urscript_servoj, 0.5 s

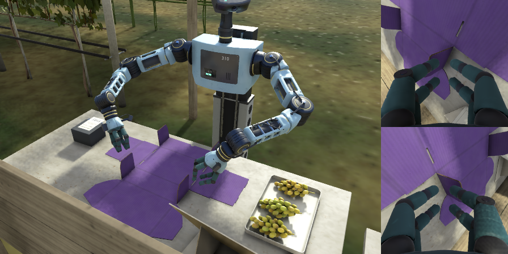R joints 60 56 -67 81 103 -58 -51, 583 -237 97, 28 55 -79, 34 71 62, 16, tips 19 -17 132, 19 16 131, -19 16 131, -19 -16 131. L joints 62 45 -69 81 94 -57 -42, 592 145 97, 25 -56 -79, -31 73 -62, 16, tips 18 16 131, 19 -16 131, -19 -16 131, -19 16 131. Torso joints 695. Base. Camera 1341 543 856, -73 -42 -53, -49 87 -1
servoj([1.0492, 0.9724, -1.1676, 1.4083, 1.7929, -1.0095, -0.8982]) # right
rq_move(218) # right
set_thumb([0.019, -0.017, 0.132]) # right
set_index([0.019, 0.016, 0.131]) # right
set_middle([-0.019, 0.016, 0.131]) # right
set_ring([-0.019, -0.016, 0.131]) # right
servoj([1.0832, 0.7821, -1.1960, 1.4090, 1.6489, -0.9940, -0.7316]) # left
rq_move(218) # left
set_thumb([0.018, 0.016, 0.131]) # left
set_index([0.019, -0.016, 0.131]) # left
set_middle([-0.019, -0.016, 0.131]) # left
set_ring([-0.019, 0.016, 0.131]) # left
set_torso([0.695])
set_base([0.000, 0.000, 0.0000])

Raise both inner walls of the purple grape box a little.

servoj([0.9119, 1.1268, -1.1204, 1.2190, 2.0562, -1.2777, -1.5897]) # right
rq_move(217) # right
set_index([0.019, 0.017, 0.132]) # right
set_middle([-0.019, 0.017, 0.132]) # right
servoj([0.9362, 1.0161, -1.1356, 1.3470, 1.9483, -1.2059, -1.4042]) # left
set_middle([-0.019, -0.016, 0.130]) # left
set_base([0.000, 0.000, 0.0001])
